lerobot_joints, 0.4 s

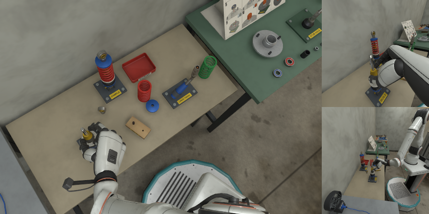R joints -27 18 135 105 -66 39, 597 32 193, 70 -3 -71, 12 -98 16, 17, tips 22 39 177, 22 92 178, 10 63 90, -14 60 80, -31 59 73. Torso joints 531. Camera 343 91 1092, 11 -31 -94, -82 -56 9
{"j1.pos": -27.0, "j2.pos": 18.2, "j3.pos": 135.4, "j4.pos": 105.2, "j5.pos": -66.4, "j6.pos": 38.8, "grip.pos": 13, "thumb_x.pos": 22.0, "thumb_y.pos": 39.3, "thumb_z.pos": 176.6, "index_x.pos": 21.6, "index_y.pos": 92.4, "index_z.pos": 178.2, "middle_x.pos": 9.7, "middle_y.pos": 63.5, "middle_z.pos": 90.1, "ring_x.pos": -14.1, "ring_y.pos": 60.4, "ring_z.pos": 80.3, "little_x.pos": -31.1, "little_y.pos": 58.9, "little_z.pos": 72.9, "t1.pos": 531.3}

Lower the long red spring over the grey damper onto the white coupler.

{"j1.pos": -27.4, "j2.pos": 17.1, "j3.pos": 136.1, "j4.pos": 105.9, "j5.pos": -66.6, "j6.pos": 38.4, "grip.pos": 17, "thumb_x.pos": 21.5, "thumb_y.pos": 33.8, "thumb_z.pos": 176.6, "index_x.pos": 21.1, "index_y.pos": 99.2, "index_z.pos": 178.3, "middle_x.pos": 8.5, "middle_y.pos": 63.1, "middle_z.pos": 101.7, "ring_x.pos": -14.1, "ring_y.pos": 57.4, "ring_z.pos": 89.2, "little_x.pos": -29.7, "little_y.pos": 54.6, "little_z.pos": 81.5, "t1.pos": 531.4}
